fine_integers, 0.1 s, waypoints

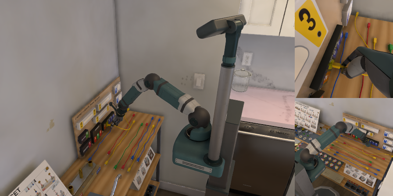R 723 -162 893, 47 49 -73, -1 -83 -56, 0, tips 10 43 121, 17 51 124, 7 44 67. Camera -152 1131 1940, 36 -81 -47, -91 -41 0
72339,-16193,89255,-24861,2045,-6228,0,982,4342,12139,1723,5079,12386,657,4406,6700

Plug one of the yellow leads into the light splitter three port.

72444,-16258,89321,-24849,1988,-6275,1090,1510,2897,12417,1511,6486,12499,656,4444,7165
